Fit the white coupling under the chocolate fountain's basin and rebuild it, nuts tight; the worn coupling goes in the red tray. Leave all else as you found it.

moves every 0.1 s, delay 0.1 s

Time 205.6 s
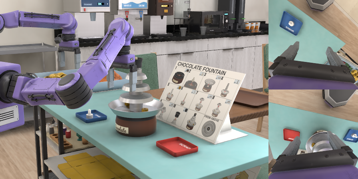C513 R489580592500600500419500558094e455566527 L421578704500600500419500558094e342523675

hold
R500498500 L500498500
R500495500e500495500 L500495500e500495500
R500489500e500489500 L500489500e500489500
R500482500e500482500 L500483500e500481500
R499476500e500476500 L499476500e500476500
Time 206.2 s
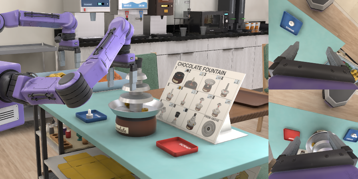C513 R489578592500600500419500558094e455563527 L421576704500600500419500558094e343520675

R499470500e500472501 L499471500e500473500
R499467500e501471501 L499467500e500472499
R500466500e501471501 L500466500e500471500
R500467501e500471500 L500467500e500471500
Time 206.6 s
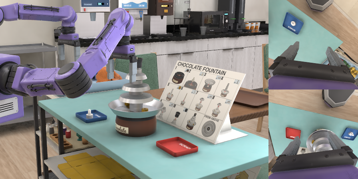C513 R489568592500600500419500558094e455554528 L421567704500600500419500558094e342511675

R500469500e500471500 L500469500e500470500
R500468500e500471500 L500469500e500470500
R500469500e500471500 L500469500e500470500
R500469500e500471500 L500469500e500470500
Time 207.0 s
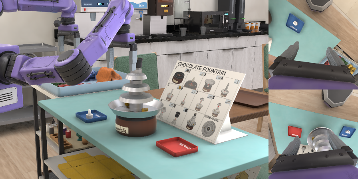C513 R489558592500600500419500558094e455544528 L421556704500600500419500558094e342501675

R500469500e500471500 L500470500e500470500
R500469501e500470500 L500470500e500470500
R500468501e500471500 L499469500e500470499
R500469501e500470500 L499469500e500470499
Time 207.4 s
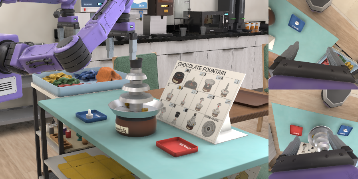C513 R489548592500600500419500558094e455534528 L421546704500600500419500558094e343491675

R500468500e500470500 L499469500e500470499
R499469500e500470500 L500469500e500470500
R499469500e500470500 L500470500e500470500
R500470500e500470500 L500470500e500470500
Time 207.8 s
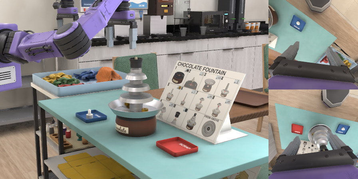C513 R489538592500600501419500558094e455524528 L421536704500600500419500558094e343481675

R500470500e500470500 L500471500e500470500
R500470500e500470500 L500471500e500470500
R500473500e500471499 L500473500e500470500
R500478500e499475499 L499478500e499473500
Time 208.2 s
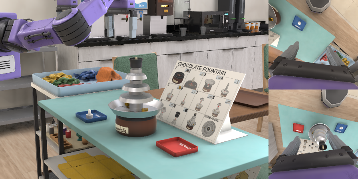C513 R489528592500600500419500558094e455514528 L421527704500600500419500558094e343471675

R500484500e499482499 L499484500e499480500
Le499489500
hold
hold
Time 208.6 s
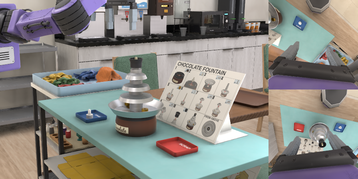C513 R489523592500600500419500558094e455509527 L421522704500600500419500558094e342466675

hold
B502500497
R499499500 B508500486
B516500469
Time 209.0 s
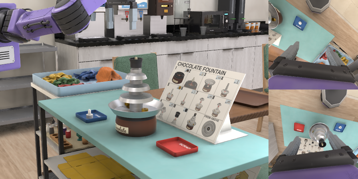C513 R489523591500600500419500559094e455509527 L423521704500600500420500559094e344466676

L503501501 B525499453
R503501500 B532498440
L505501500 B537498432
R502501498 B538498430
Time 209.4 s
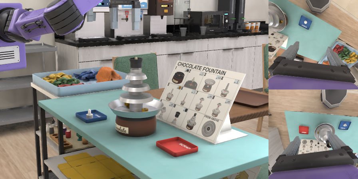C513 R495523577500600500430500571094e450509519 L448522699500600500430500572094e365466684

B537498432
B534498437
R498499499 B528498448
B520499463
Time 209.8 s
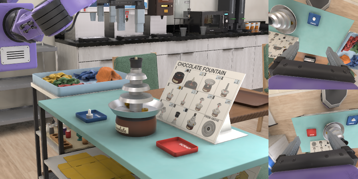C513 R498523560500600500444500583094e443509511 L474522688500600500444500583094e390467689

R499499501 L498499500 B511499481
L496499501
R497498502
hold
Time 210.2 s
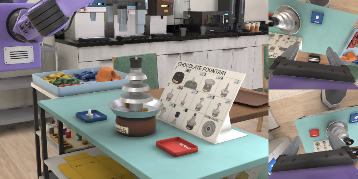C513 R498523557500600500447500585094e442509510 L478522686500600500447500585094e394466689

L499499501
hold
hold
hold
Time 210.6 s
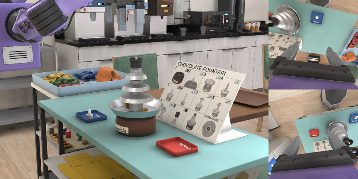C513 R499523557500600500447500585094e442509510 L478522686500600500447500585094e394466689

hold
B500500500
R500501501500499500500
R502504504500495500500
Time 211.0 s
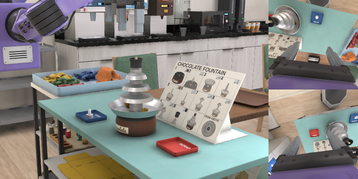C513 R498523557500600500447500585094e442509510 L478521687500600500447500585094e394466690

R504509511499489500500
R506515521498480499500
R507521532497470498500
R508524544495460496500
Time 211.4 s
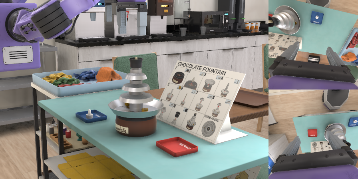C513 R500527562501600498432502573094e446512512 L478521686500600500447500585094e394466690

R508525555493451494500
R507523565491444492500
R504519573488437490500e542508535 Le500500500
R499514579484433488500e542501541
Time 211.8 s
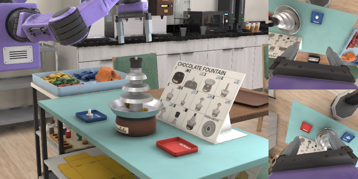C513 R502536581511599492403512522094e458517520 L478522686500600500447500585094e394466689

R495507582480430484500e541492545
R490502580477429482500e537485548
R486498576475431481500e531478547
R484495568473436480500e524472545
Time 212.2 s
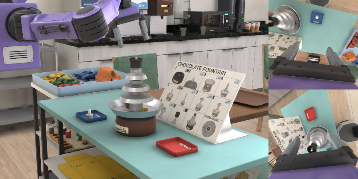C513 R500538607537592487421524444094e471514535 L478522687500600500447500585094e394466689

R483493559472442480500e518469542
R483493549473450480500e513472537
R485494539476458483500e508475530
R488495528480468486500e504479523
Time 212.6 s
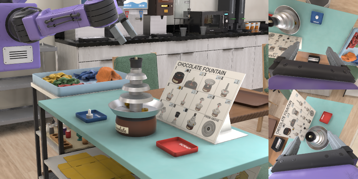C513 R495536625562578491472511405094e476504548 L478522687500600500447500585094e394466689

R492496518486478490500e501484515
R495498510492488494500e501492508
Re500496504
hold
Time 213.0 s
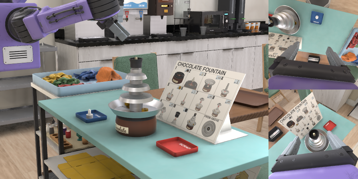C513 R493535629570571494491500400094e477500552 L478522687500600500447500585094e394466689

hold
hold
R500503500
R500507500500500500492
R500517500
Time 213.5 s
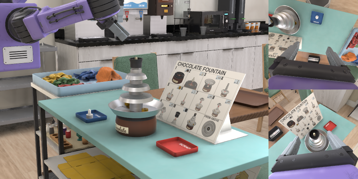C513 R493535629570571494491500400086e477500552 L478522687500600500447500585094e394466689

R500526500500500500494
R502533500
R504535500e505521499
R506528499
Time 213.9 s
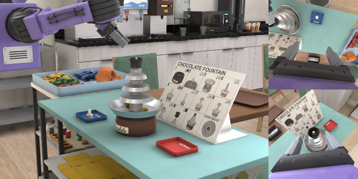C513 R494545630571571494491500400080e478505552 L478522687500600500447500585094e394466689

R506519499
R505510499
hold
hold
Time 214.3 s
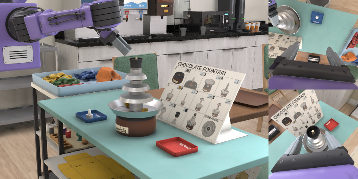C513 R496550629570571494491500400080e479508552 L478522686500600500447500585094e394466690

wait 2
R503503500
R507508500
R514515499
R520521499
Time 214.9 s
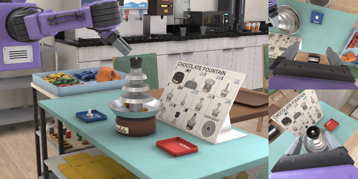C513 R497551629570571494491500400080e479510551 L478522687500600500447500585094e394466689

R522523498
R521522498500499500500
R517517498
R512512499
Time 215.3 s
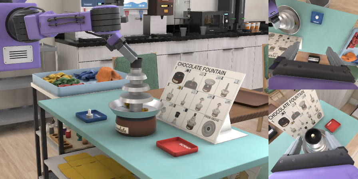C513 R504558629570571494492500400080e478514549 L478522686500600500447500585094e394466689

hold
hold
hold
R500500500500500500464
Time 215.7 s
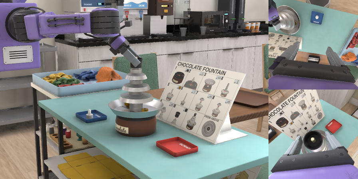C513 R506561628570571494492500400080e478515549 L478522687500600500447500585094e394466689

hold
hold
hold
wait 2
R500494500e500503499
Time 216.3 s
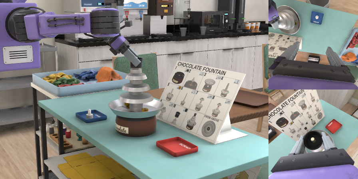C513 R506561628570571494492500400056e478515549 L478522687500600500447500585094e394466689

R500487500e500500499
R500475500 Le500501500
R499467500
R498462500
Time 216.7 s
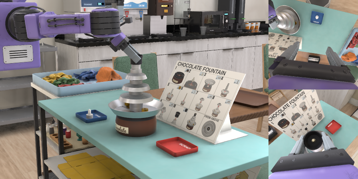C513 R506555628570571495492500400056e478515548 L478522686500600500447500585094e394466690

R497460501
R491471502500502500500
R481485504500503500500
R467502507500506500500
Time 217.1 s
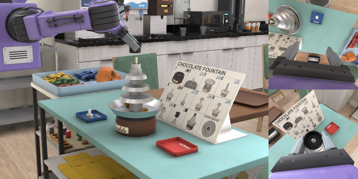C513 R504544629570571494491500400056e478509550 L478522686500600500447500585094e394466689

R455515511500508500500
R449524517499509500500
R449530524499510500500
R457535534499509500500e503480573
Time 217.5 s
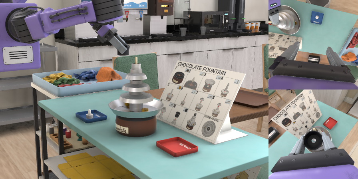C513 R489551634570571487482500402056e480501563 L478522686500600500447500585094e394466689

R467538542500509500500e501494576
R477542547500507501500
R485546547501506501500
R491553541501504501500
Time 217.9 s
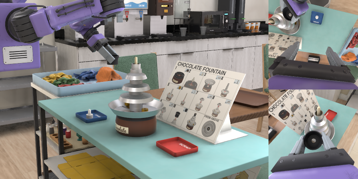C513 R480564648568570480473499404056e480500588 L478522687500600500447500585094e394466689

R494559533501503500500e498541541
R496565521e499550529
R498568511
R499570504
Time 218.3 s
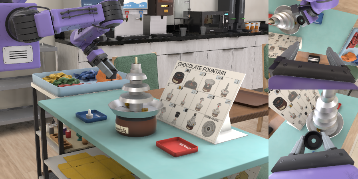C513 R478583657568570477469499405056e479514600 L478522687500600500447500585094e394466689

R500571501e497551506
R500571500e495553503
R500570500501500501500e492551504
R500567499e490545504
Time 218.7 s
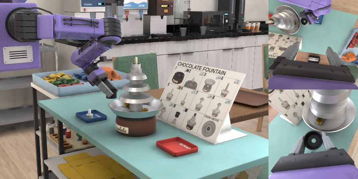C513 R478606657568570477469499405056e477530603 L478522687500600500447500585094e394466689

R500560499e489538504
R500547499e491530501
R500533499
R500519499
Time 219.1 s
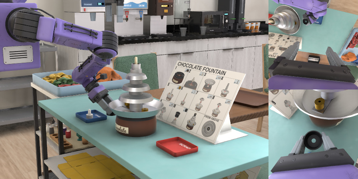C513 R478623657567571478469499405056e474541605 L478522687500600500447500585094e394466689

hold
hold
hold
hold
R500503500
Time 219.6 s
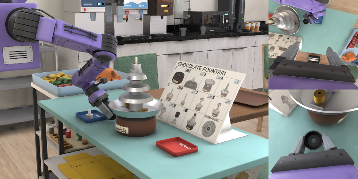C513 R478625657567571478469500405056e473542605 L478522687500600500447500585094e394466689

R500507500
R500511500
R500513500
R500511500
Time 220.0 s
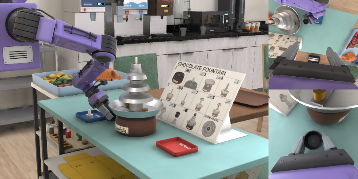C513 R478628657567571478469500405056e472543605 L478522687500600500447500585094e394466689

R500509500500500500524
hold
hold
hold
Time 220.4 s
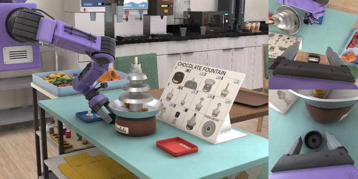C513 R478630657567571478469499405080e472545606 L478522687500600500447500585094e394466689

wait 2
R495495502
R489489503e500498502
R479477507e500492506
R471465508500499500500e500485510
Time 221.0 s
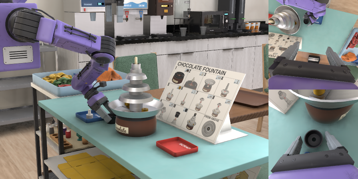C513 R475627657567571478469500405080e472544607 L478522687500600500447500585094e394466689

R471451505500498500500e504473509
R477441498500497500497e509463503
R494436488500496500500e517457487
R509435478499495500500e521454473
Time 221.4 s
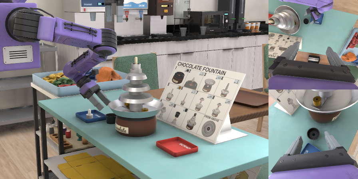C513 R468610658568571481473500404077e474533607 L478522687500600500447500585094e394466690

R522437471499495500500e523456458
R527438468499494500497e521459450
R530439467499494499500e517461443
R530439467499494499500e512466439
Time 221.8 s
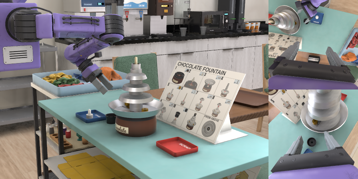C513 R475590649568571486479500402074e481520592 L478522686500600500447500585094e394466690

R530439467499494499500e507470435
R530439467500494500497e501476432
R530440467500494500500e496481431
R530442468500495499500e492485434
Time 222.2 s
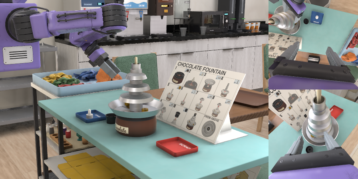C513 R485570638569571491487500401071e483512570 L478522687500600500447500585094e394466690

R527450472499495499500e490492444
R523461478499496499500
R519479485
R515494492
